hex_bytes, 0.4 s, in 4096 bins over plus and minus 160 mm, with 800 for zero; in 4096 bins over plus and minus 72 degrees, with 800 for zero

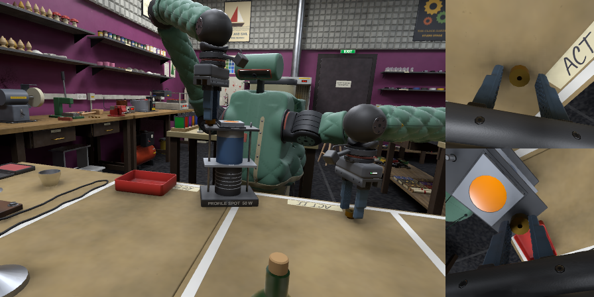R -28 49 689, -1 100 0, -41 0 -91, 25. L 325 256 607, 0 100 0, -12 0 99, 44. Base. Camera 280, 1 19 98, 100 -4 0

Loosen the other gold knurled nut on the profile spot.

7FE7FE7FE7FB7FB2A0D268058017FF800800800988800800800
